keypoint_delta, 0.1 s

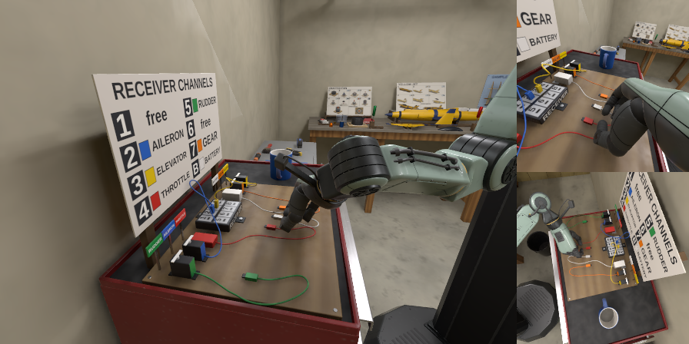R 57 320 467, -44 89 13, 29 1 96, 4, tips 22 40 129, 24 73 131, 8 53 89, -13 48 80. Camera 345, -1 38 92, 100 2 0

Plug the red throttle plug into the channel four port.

R496502502498499495501499504t500499500i500501500m500501500r500500500
